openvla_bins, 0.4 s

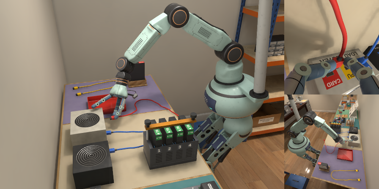R -136 99 1240, -20 97 -10, -4 -11 -99, 78, tips 0 0 143, 13 25 154, -98 56 127. Base. Camera 757, -2 -87 -49

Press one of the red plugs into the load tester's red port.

119 132 128 128 129 128 114 128 128 128 128 128 128 128 128 128 128 128 128
